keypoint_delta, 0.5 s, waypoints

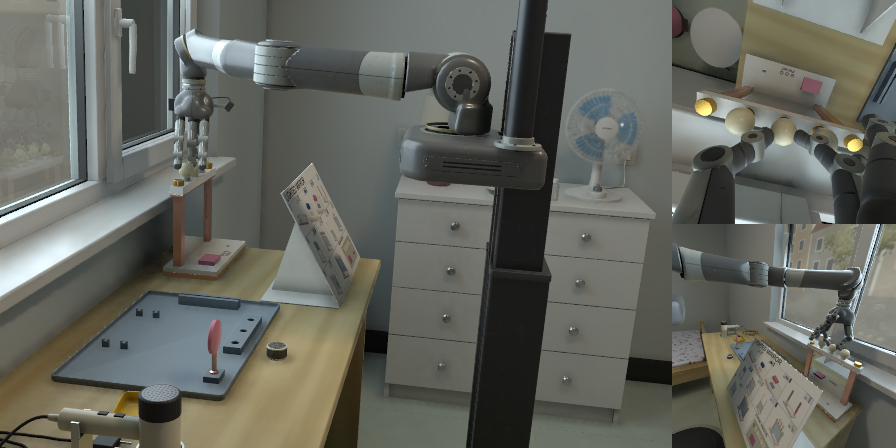R -354 368 2074, 1 100 0, 8 0 -100, 25, tips 0 -25 176, 30 106 170, 0 23 178, -30 106 171. Base. Camera 653, 1 25 97, 100 -5 0

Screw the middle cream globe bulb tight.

R500499500502500505500500496t500499500i500500500m500501500r500500500 B500500500
